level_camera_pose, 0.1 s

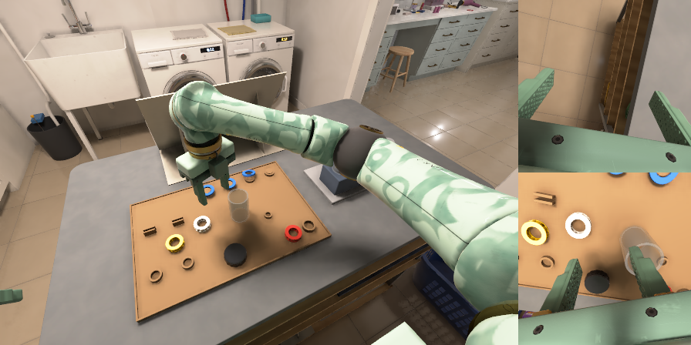R -104 401 352, 0 100 -2, 67 1 74, 55. L -493 447 117, -18 91 38, 91 0 42, 110. Base. Head -25 44. Camera 526, 0 70 72, 100 0 0
R474600338500600498567501574055 L377612279482591538591500542110 B500500500 E500500

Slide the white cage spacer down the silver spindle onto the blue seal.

R465609334501600499561500579055
